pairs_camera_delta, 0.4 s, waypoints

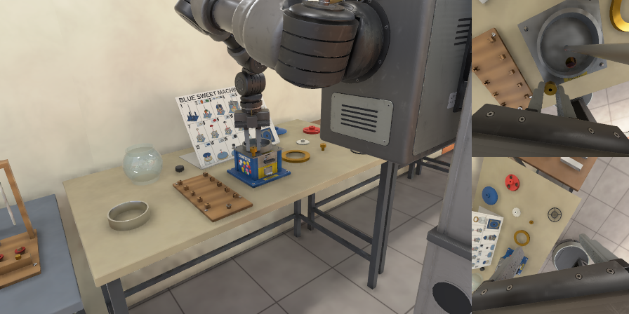R 480 -352 1092, 3 83 55, 96 12 -23, 110. L 57 -35 1039, 7 92 38, 100 -5 -6, 23. Base. Camera 497, -7 -92 -37

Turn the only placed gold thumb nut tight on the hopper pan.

R: position x=+0 y=+0 z=+0 | L: position x=+0 y=-2 z=+0 rotation rx=-0.1 ry=-0.1 rz=-0.1 grip=+15 | base forward=+0 left=+0 turn_left=+0.0
